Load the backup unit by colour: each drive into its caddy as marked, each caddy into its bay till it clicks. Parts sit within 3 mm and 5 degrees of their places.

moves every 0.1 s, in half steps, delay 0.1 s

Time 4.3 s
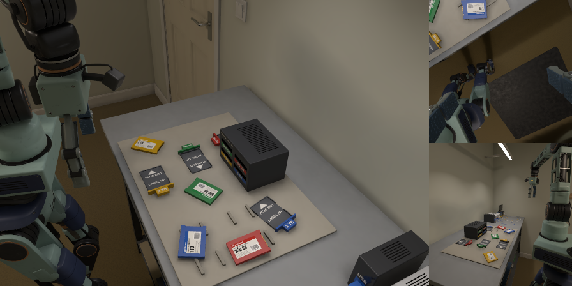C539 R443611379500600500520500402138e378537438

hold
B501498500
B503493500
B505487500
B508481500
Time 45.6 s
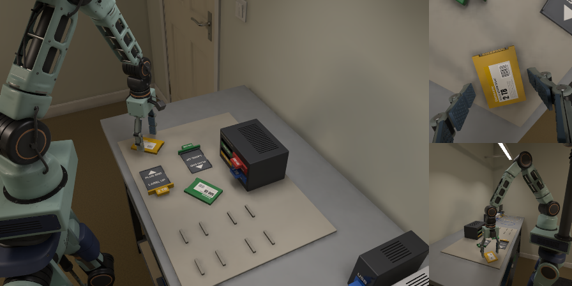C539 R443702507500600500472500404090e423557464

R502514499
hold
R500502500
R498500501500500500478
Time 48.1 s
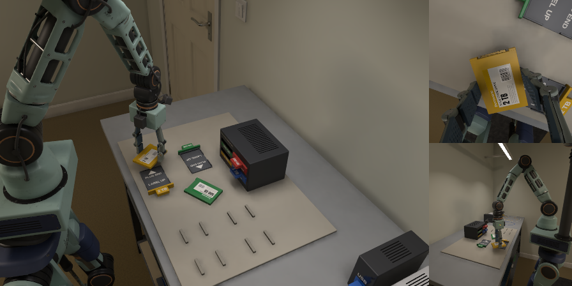C539 R451694479494600500596505471069e437551434

R514498450503418503500
R512498452503420503500
R510502457505430503500
R508506466505446503500
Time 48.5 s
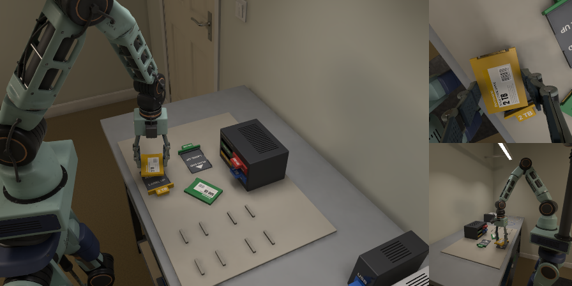C539 R454694469492600499595508529069e442552423

R506512479503464501500
R503516491500484500500
hold
R498502501500498500500
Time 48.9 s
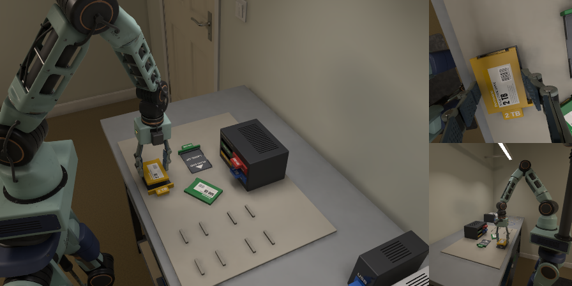C539 R455697466491600499589508545069e445554421

hold
hold
R501510497
R503518495502500499500
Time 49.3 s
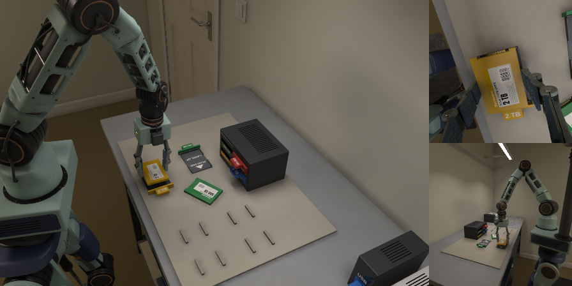C539 R454698466491600499589508545069e445554421

R503518495
R501512497
R503508495
R504504492
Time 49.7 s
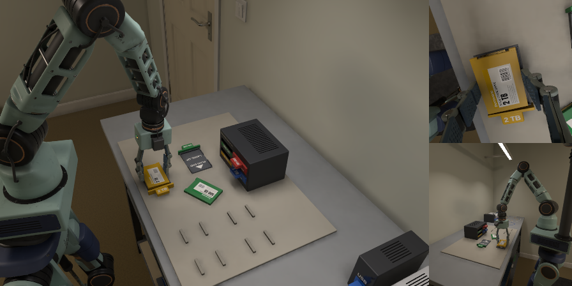C539 R455701465492600500589508546069e447555422

R503504495496500499500
R502504499494500500500
R505504503496498499500
R507502502499500496500
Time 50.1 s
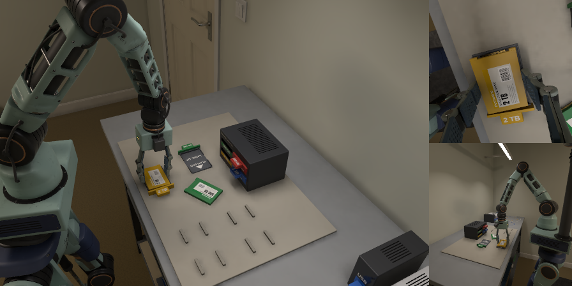C539 R456702464492600497588509546069e448556424

R503504501503500491500
R498508501506500486500
R498506501505500490500
hold
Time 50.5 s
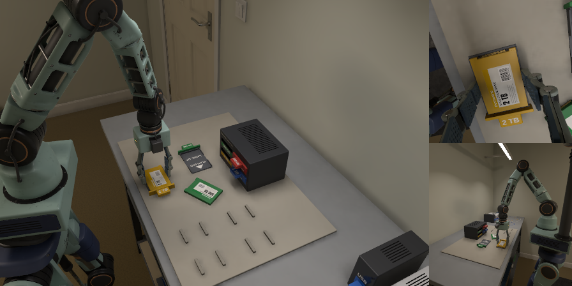C539 R456703465500600500589500546069e444554428

hold
hold
R500500500500500500510
hold
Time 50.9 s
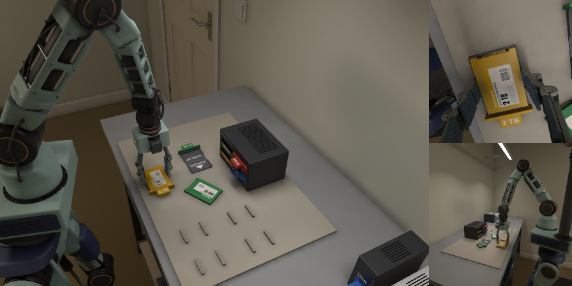C539 R456703465499600500589501546071e444554428

hold
hold
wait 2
R500488500
R501476496
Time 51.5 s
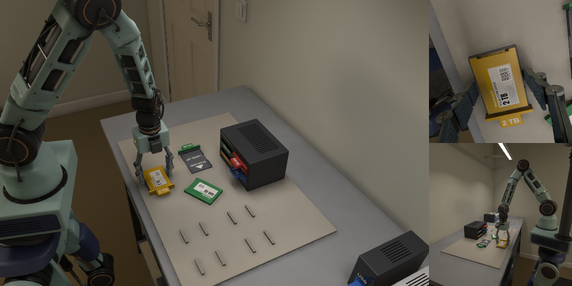C539 R456703465499600500589501546079e443554427

R505472484
R514476471500500500476
R525486452
R530492436499500498500
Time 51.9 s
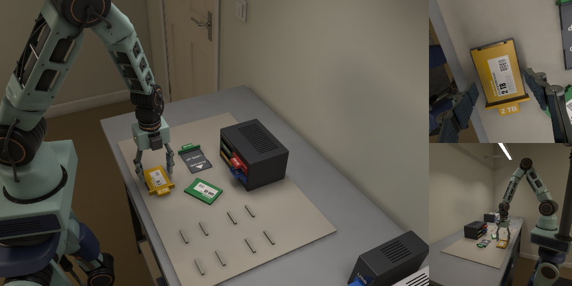C539 R458697460500600500589500546073e440550419

R529498439
R523504453
R515506474
R506504492
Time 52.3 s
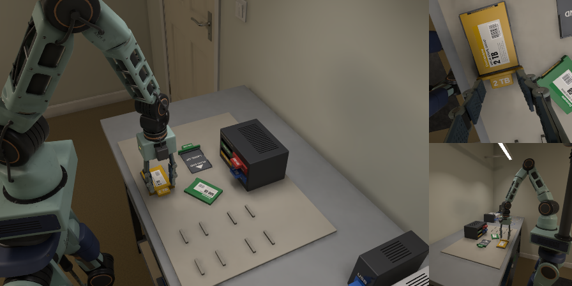C539 R464697448500600500589500546055e440550413

R502502499
R500502500500500500500
hold
hold
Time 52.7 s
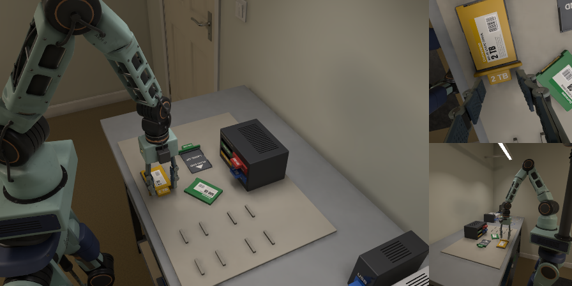C539 R464698448500600500589500546055e440550413

R500510500
R500520500
R501522502
R501518502500500500494
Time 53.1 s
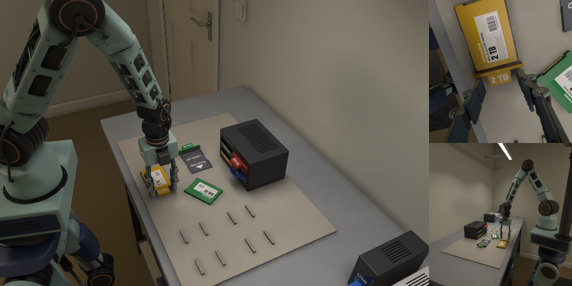C539 R464701448500600500589500546055e443552415

R500512500
R499508498
hold
hold
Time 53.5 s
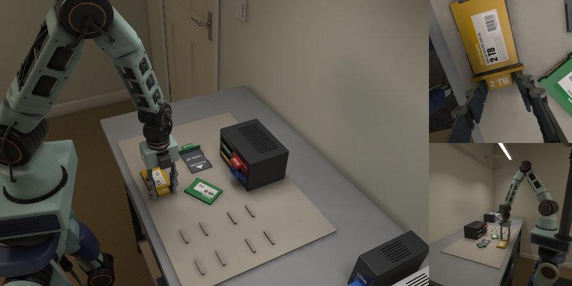C539 R464703448500600500589500546049e445553416

hold
R500500500500500500481
hold
hold
hold
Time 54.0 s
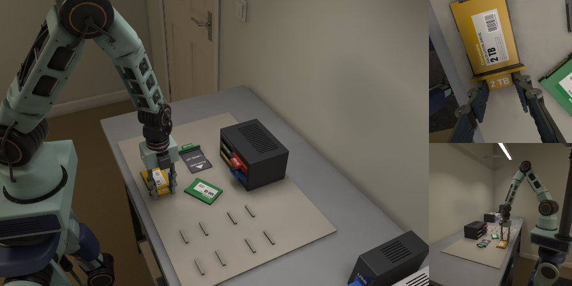C539 R464703448500600500589500546039e445553416

hold
hold
hold
hold
R500482500
